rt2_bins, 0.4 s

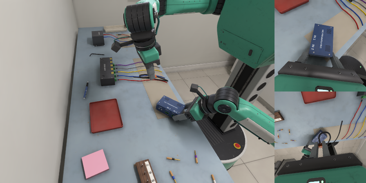R 628 57 214, -25 3 -97, -10 -99 0, 14. L 501 128 25, 34 -55 -77, -85 -52 -1, 70. Camera 863 474 555, -30 -68 -67, -93 37 3

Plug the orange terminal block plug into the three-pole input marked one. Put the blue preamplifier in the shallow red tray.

0 131 126 120 127 108 158 255 147 106 165 137 108 104 116
